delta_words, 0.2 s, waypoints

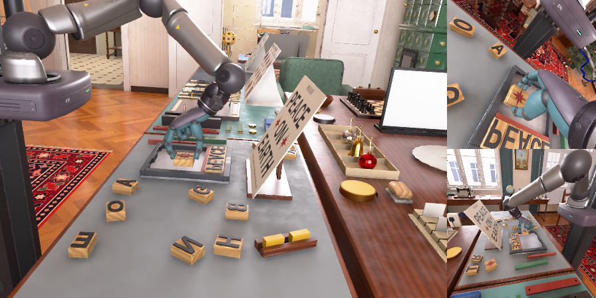R -85 375 913, 1 100 1, -100 1 6, 46, tips 15 16 124, 24 78 125, 6 78 125, -10 43 56, -22 42 50. Base. Camera 434, 2 36 93, 100 -5 0

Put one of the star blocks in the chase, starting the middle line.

R down 17 tipleft 1 close 14t501512498i499494500m500495499r500500500l501499501 B500500500
